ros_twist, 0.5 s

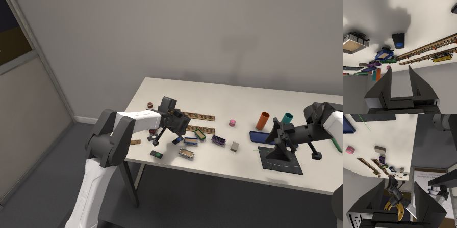R 528 -226 177, 10 74 -67, -100 8 -5, 75. L 624 140 72, 63 -44 -64, 57 82 0, 44. Camera 35 23 714, 72 20 -66, 27 -96 0

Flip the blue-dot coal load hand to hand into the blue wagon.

right_twist: {linear: {x: -0.003, y: 0.007, z: 0.000}, angular: {x: 0.02, y: 0.10, z: -0.12}}
right_gripper: {position: 0.075}
left_twist: {linear: {x: -0.031, y: 0.027, z: -0.039}, angular: {x: 0.03, y: 0.06, z: 0.04}}
left_gripper: {position: 0.044}
